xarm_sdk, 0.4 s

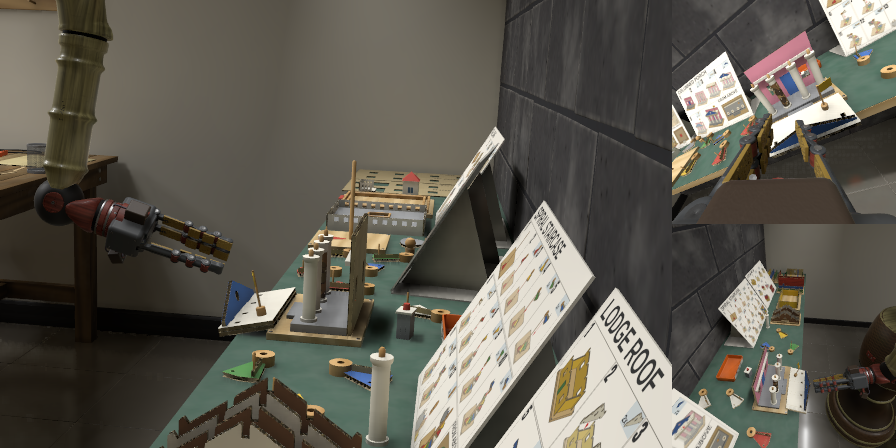R 547 117 96, 93 -20 -30, -32 -82 -46, 36. Camera 420 -1356 441, 22 96 -19, 98 -21 4
arm.set_servo_cartesian([546.5, 117.0, 96.0, -122.8, -56.4, -73.8])
arm.set_gripper_position(235)

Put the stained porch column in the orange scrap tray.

arm.set_servo_cartesian([616.5, 102.4, 113.6, -157.0, -61.8, -42.0])
